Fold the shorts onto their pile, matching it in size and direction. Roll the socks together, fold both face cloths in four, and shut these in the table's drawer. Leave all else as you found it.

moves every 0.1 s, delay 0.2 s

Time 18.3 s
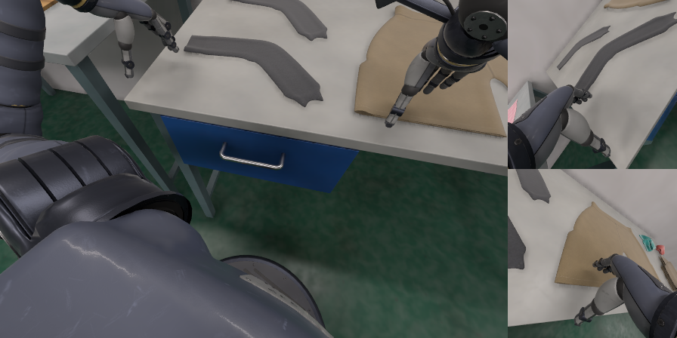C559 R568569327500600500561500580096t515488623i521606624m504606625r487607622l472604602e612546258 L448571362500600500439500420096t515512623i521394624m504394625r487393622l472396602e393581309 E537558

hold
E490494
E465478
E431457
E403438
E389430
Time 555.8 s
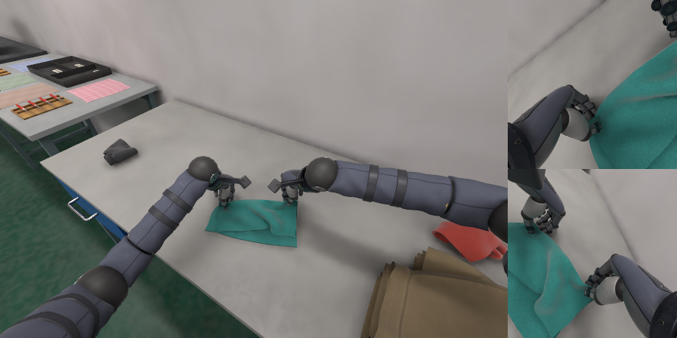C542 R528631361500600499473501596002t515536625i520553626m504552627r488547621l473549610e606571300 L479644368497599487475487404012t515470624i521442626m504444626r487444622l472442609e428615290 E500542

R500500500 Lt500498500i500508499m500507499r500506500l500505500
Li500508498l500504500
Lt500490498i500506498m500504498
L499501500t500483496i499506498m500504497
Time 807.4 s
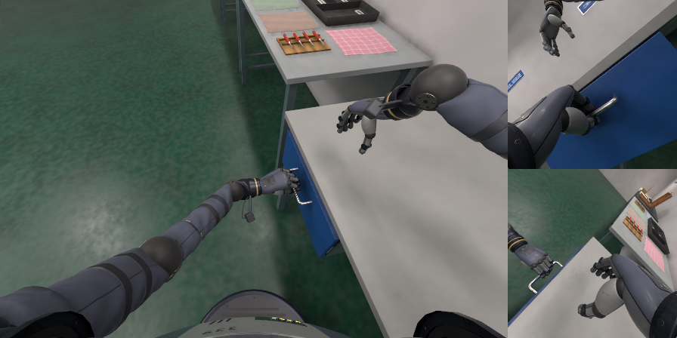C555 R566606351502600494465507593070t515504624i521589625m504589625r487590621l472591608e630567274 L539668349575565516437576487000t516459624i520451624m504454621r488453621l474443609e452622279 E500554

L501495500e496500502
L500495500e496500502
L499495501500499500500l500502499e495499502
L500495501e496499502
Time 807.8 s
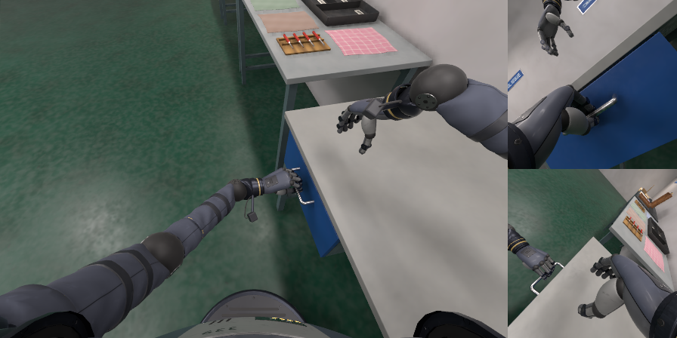C555 R566606351502600494465507593070t515504624i521589625m504589625r487590621l472591608e630567274 L541668349575565516437576486000t515458624i520451624m504454622r488452621l473443609e453621281 E500554

L501495501e497499502
L503495501e498498503
L503495501e498498504
L504495501e499498504
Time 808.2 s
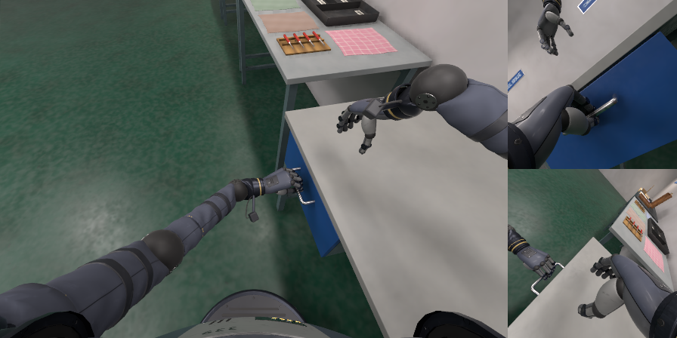C555 R566606351502600494465507593070t515504624i521589625m504589625r487590621l472591608e630567275 L542668349575565517437576486000t515459624i520451624m504454621r488453621l473443609e453620282 E500554

L505495502e501497504
L506495502e501498503
L500499499
hold
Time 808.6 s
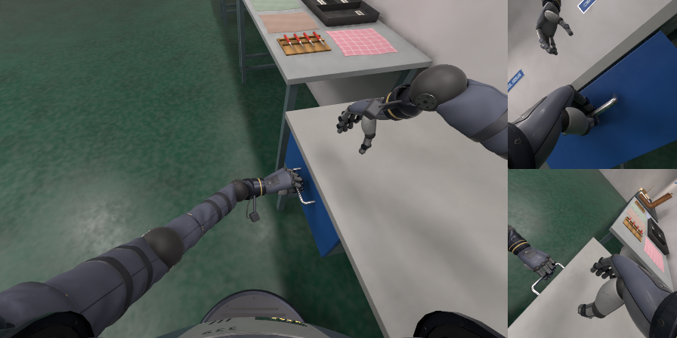C555 R566606351502600494465507593070t515504624i521589625m504589625r487590621l472591608e630567275 L542669350575565517437576486000t515459624i520451624m504454621r488453620l473443609e453620284 E500554

hold
hold
hold
hold
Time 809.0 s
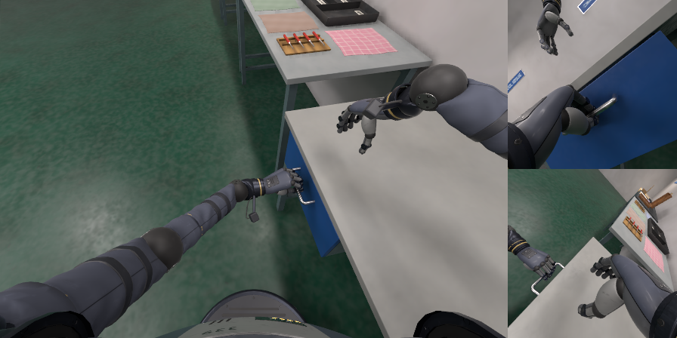C555 R566606351502600494465507593070t515504624i521589625m504589625r487590621l472591608e630567275 L542669350575564517437577486000t514458624i520451624m504454621r488453620l473443609e452620283 E500554

L500499499500500500500
hold
hold
Lt507463478
Lt506466481i499516492
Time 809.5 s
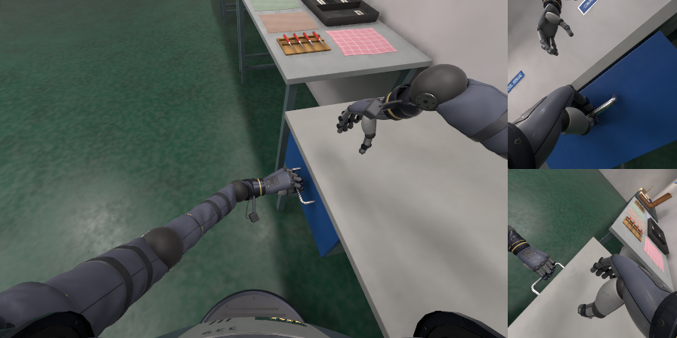C555 R566606351502600494465507593070t515504624i521589625m504589625r487590621l472591608e630567275 L542669350575564517438577486000t514458624i520451624m504454621r488453620l472443609e453620284 E500554

L500499500t502483494i500507497m500501500r500501500l500501500
L500498500499500501500t500501500i499500500m500499500r500499500l500499500
Lt500502500i499498500m500498500r500498500l500498500
L498499499t500501499i500497500m500496500r500497500l500496500
L496500499t499500499i500495500m500495500r500496500l500495500
R499500500 L495500499t500505499i500489501m499488502r500485501l500492500
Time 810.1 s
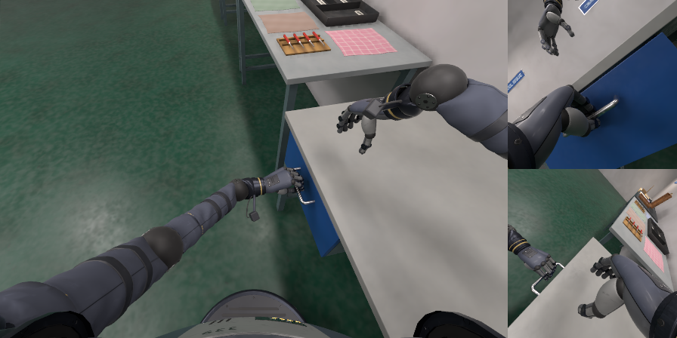C555 R566606351502600494465507593070t515504624i521589625m504589625r487590621l472591608e630567275 L542668350575564517438577486000t515463625i520450624m504453621r488452620l473442609e453620284 E500554

L495500498t500516499i500481501m500481503r500481501l501488501
L496500498t500527498i500476501m500473503r500473501l499480501
L496499499t500526500i501475501m500473502r500474500l499479500
L496499499t500515500l500486499
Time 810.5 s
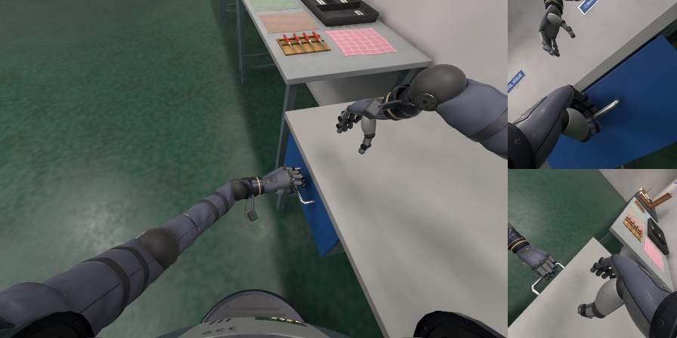C555 R566606351502600494465507593070t515504624i521589625m504589625r487590621l472591608e630567275 L541667350575564517437577486024t515474624i520434625m504436624r488435621l473430610e450620283 E500554

L494499498m500491500e490500500
L491498497l501498500
L486498497i500499500
L483498496l500499500
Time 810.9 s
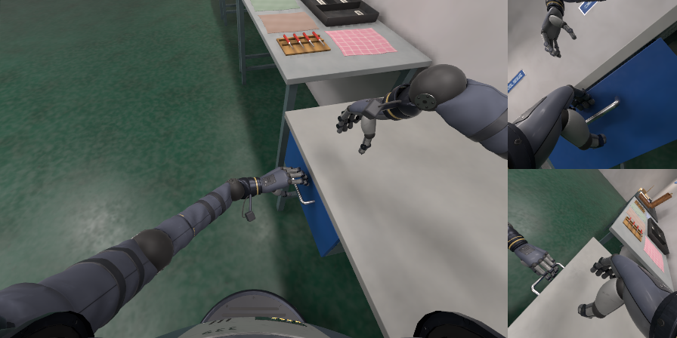C555 R566606351502600494465507593070t515504624i521589625m504589625r487590621l472591608e630567275 L538666349574565517437576486066t515494624i521414626m504413625r488413621l473412609e447621283 E500554

L477497495
L472495494
L467492492
L464489492e463498490
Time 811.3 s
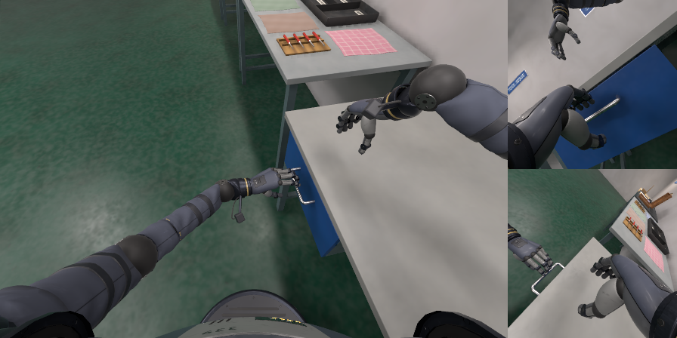C555 R566606351502600494465507593070t515504624i521589625m504589625r487590621l472591608e630567275 L531665348574565517437576486066t515494624i521413626m504413625r488412621l473411609e438622280 E500554

L463487492e462495491
L464485492e463494489
L467484493
L471484494
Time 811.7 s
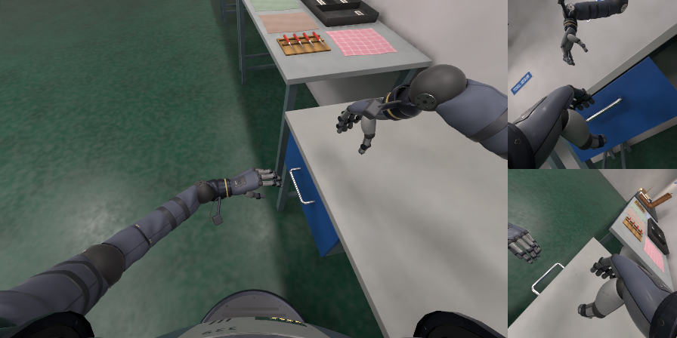C555 R566606351502600494465507593070t515504624i521589625m504589625r487590621l472591608e630567275 L514660344574565517437576486066t515494624i521413626m504413625r488412621l473411609e423621275 E500554

L482489496
L494496498
hold
L500500500
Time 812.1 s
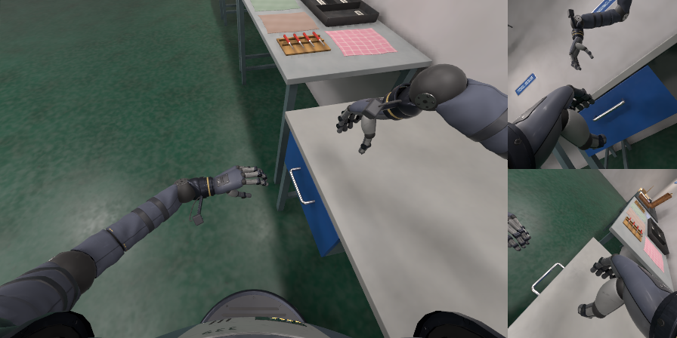C554 R566606351502600494465507593070t515504624i521589625m504589625r487590621l472591608e630567275 L504654342574565517437576486066t515494624i521413626m504413625r488412621l473411609e411619271 E500554

hold
E491497
E470491
E441483
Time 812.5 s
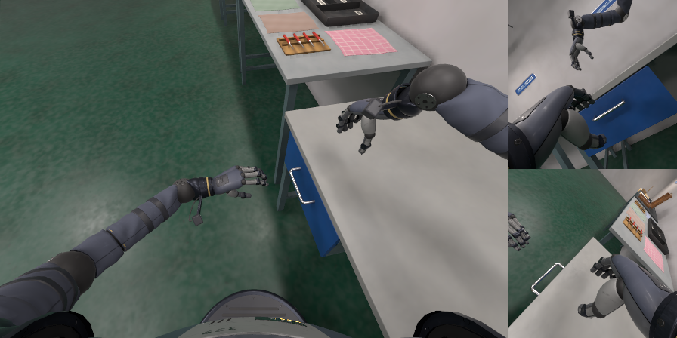C554 R565606351502600494464507593070t515504624i521589625m504589625r487590621l472591608e630567275 L503654341575565517437576486066t515494624i521413626m504413625r488412621l473411609e410619271 E500554

E410475
E383467
E362461
E349457
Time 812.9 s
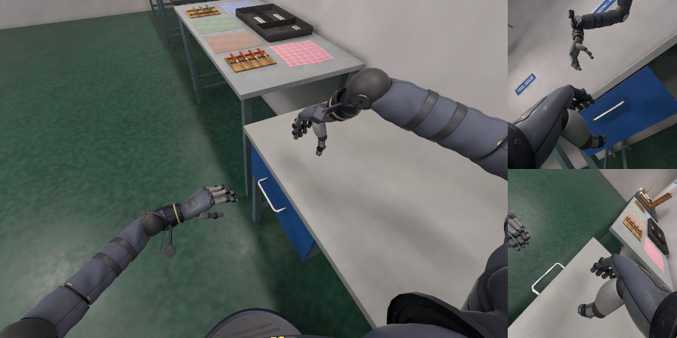C551 R539607361504600495446507584070t515504624i521589625m504589625r487590621l472591608e618568301 L480655338569565532441576473066t515494624i521413626m504413625r488412621l473411609e404620250 E488551

E344456
E349457
E363461
E385468
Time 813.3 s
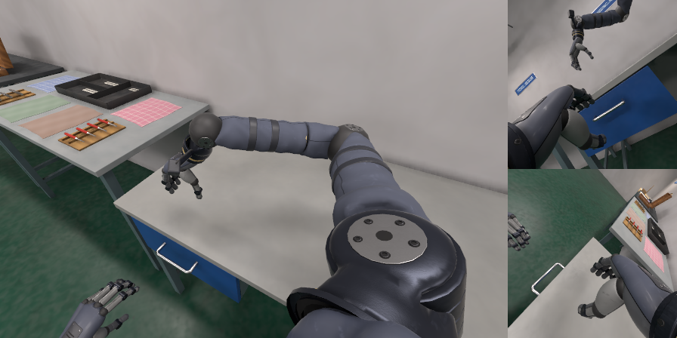C541 R455610356506600498407507535070t515504624i521589625m504589625r487590621l472591608e554571354 L421659303537565567469576443066t515494624i521413626m504413625r488412621l473411609e413623186 E451540

E414476
E447485
hold
hold
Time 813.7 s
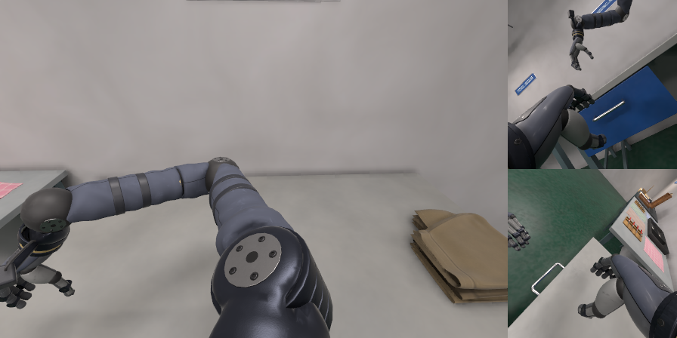C532 R396613312506600501402507482070t515504624i521589625m504589625r487590621l472591608e482574362 L395662249497565576503576435066t515494624i521413626m504413625r488412621l473411609e448626146 E420531

hold
hold
hold
hold
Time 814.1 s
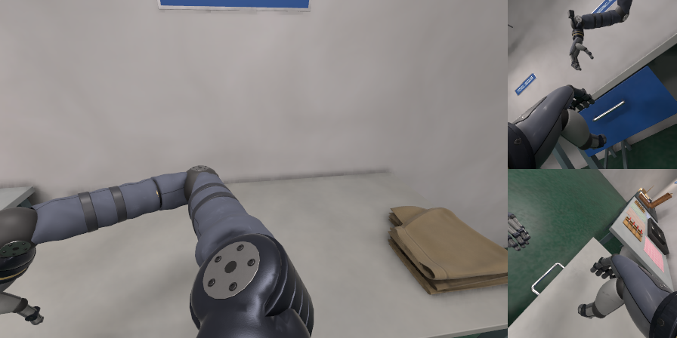C530 R389614302506600502404507473070t515504624i521589625m504589625r487590621l472591608e470575360 L393662240490565576509576436066t515494624i521413626m504413625r488412621l473411609e456627141 E415530

hold
hold
hold
hold
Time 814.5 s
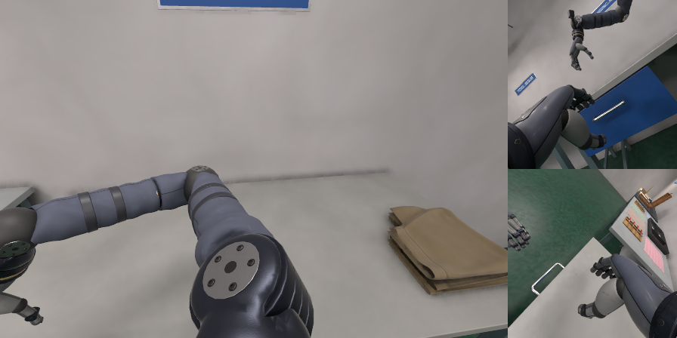C530 R389614302506600502404507473070t515504624i521589625m504589625r487590621l472591608e470575360 L393663240490565576509576436066t515494624i521413626m504413625r488412621l473411609e456627141 E415530

hold
hold
hold
hold
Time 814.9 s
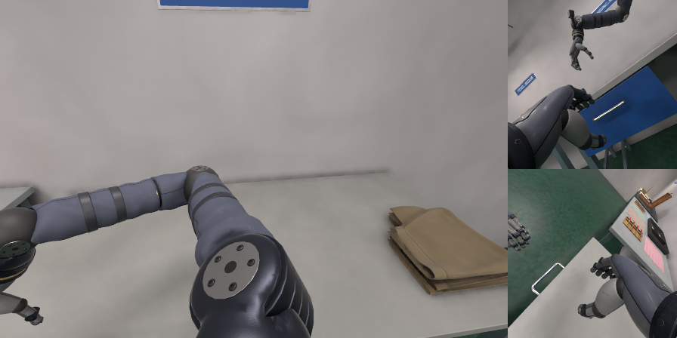C530 R389614302506600502404507473070t515504624i521589625m504589625r487590621l472591608e470575360 L393663240490565576509576436066t515494624i521413626m504413625r488412621l473411609e456627141 E415530

done
